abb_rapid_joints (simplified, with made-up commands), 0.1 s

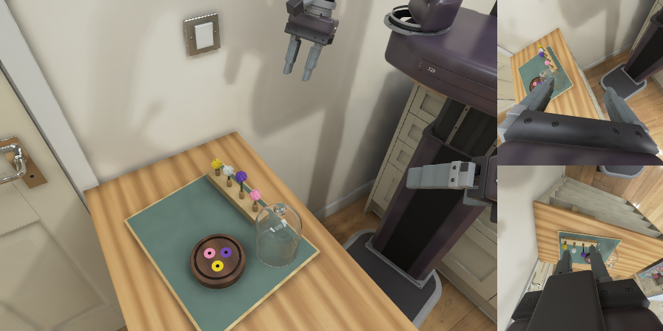R joints 48 -10 46 131 86 14 30, 259 -329 279, 32 1 -95, -28 95 -9, 36. L joints 2 35 7 116 54 53 -7, 374 54 300, -20 -65 -73, -69 62 -37, 94. Torso joints 928. Camera 778 92 651, -46 -53 -71, -75 67 -1
T_ROB_R: MoveAbsJ [48.3,-9.9,45.7,130.6,85.6,14.1,30.5], v10, fine, tool0;
T_ROB_R: g_MoveTo 35.6;
T_ROB_L: MoveAbsJ [1.6,35.4,7.5,115.6,54.1,53.0,-6.8], v10, fine, tool0;
T_ROB_L: g_MoveTo 94.0;
Set_torso [927.5];

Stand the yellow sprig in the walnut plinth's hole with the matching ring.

T_ROB_R: MoveAbsJ [36.3,-0.1,38.5,129.8,83.5,1.9,36.9], v500, fine, tool0;
T_ROB_L: MoveAbsJ [1.6,35.4,7.5,115.6,54.2,53.0,-6.9], v10, fine, tool0;
